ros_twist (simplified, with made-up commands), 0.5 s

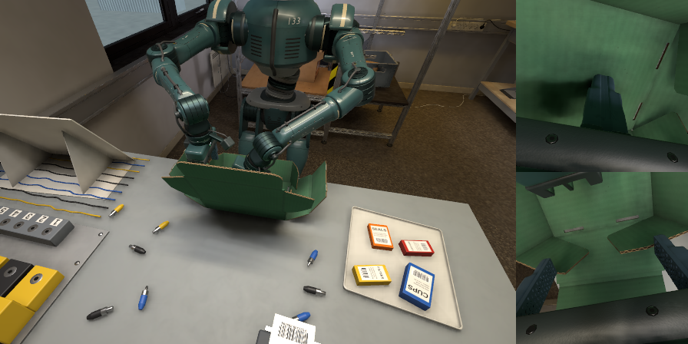R 551 -108 99, -10 0 -99, 99 3 -10, 105. L 544 -24 15, 4 -43 -90, 4 -90 43, 0. Base. Camera 1038 160 581, -72 -17 -68, -23 97 0

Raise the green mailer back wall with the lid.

right_twist: {linear: {x: -0.037, y: -0.012, z: -0.021}, angular: {x: 0.03, y: -0.15, z: 0.21}}
right_gripper: {position: 0.100}
left_twist: {linear: {x: 0.000, y: 0.000, z: 0.000}, angular: {x: 0.00, y: 0.00, z: 0.00}}
left_gripper: {position: 0.000}
cmd_vel: {linear: {x: 0.000, y: 0.000}, angular: {z: 0.000}}
